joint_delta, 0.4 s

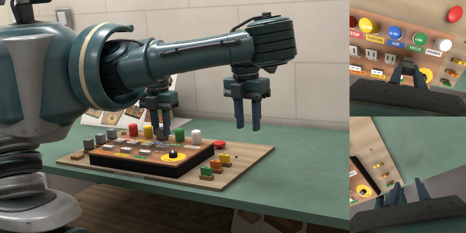R joints 117 74 -120 116 -85 83 -131, 385 -348 164, -1 0 -100, -17 -99 0, 39. L joints 71 6 -78 88 70 -99 79, 424 -46 107, 0 0 -100, 0 -100 0, 27. Torso joints 376. Base. Camera -731 -902 530, 79 55 -26, 55 -83 -9

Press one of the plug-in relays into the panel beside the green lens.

L497499498500497504501493 B500500500
